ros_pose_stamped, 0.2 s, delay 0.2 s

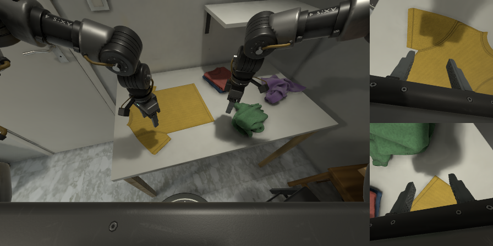R 530 -202 142, 0 0 -100, -93 38 0, 65. L 457 144 133, 1 0 -100, 68 73 1, 62. Base. Head 0 54. Camera 123 0 574, 58 0 -81, 0 -100 0
right_pose: {position: {x: 0.5295, y: -0.2016, z: 0.1417}, orientation: {x: 0.557, y: -0.831, z: -0.001, w: 0.002}}
right_gripper: {position: 0.0650}
left_pose: {position: {x: 0.4567, y: 0.1439, z: 0.1326}, orientation: {x: 0.366, y: 0.931, z: 0.002, w: 0.002}}
left_gripper: {position: 0.0622}
base: {forward: 0.0000, left: 0.0000, turn_left: 0.000}
head: {pan: 0.000, tilt: 0.951}

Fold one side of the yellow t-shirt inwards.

right_pose: {position: {x: 0.5402, y: -0.1716, z: 0.1172}, orientation: {x: 0.670, y: -0.743, z: 0.000, w: 0.000}}
right_gripper: {position: 0.0550}
left_pose: {position: {x: 0.4226, y: 0.1454, z: 0.1076}, orientation: {x: 0.454, y: 0.891, z: 0.001, w: 0.000}}
left_gripper: {position: 0.0552}
head: {pan: -0.001, tilt: 0.949}
